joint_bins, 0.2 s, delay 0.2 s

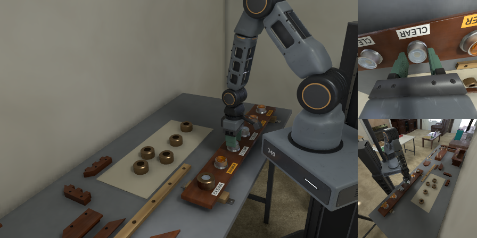R joints 64 33 137 0 10 -13, 191 -264 879, 0 0 -100, 78 62 0, 47. Torso joints 587. Base. Camera 705 584 1474, -29 -85 -45, -93 36 -6

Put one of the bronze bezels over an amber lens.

108 132 108 127 144 116 189 128 128 128 128
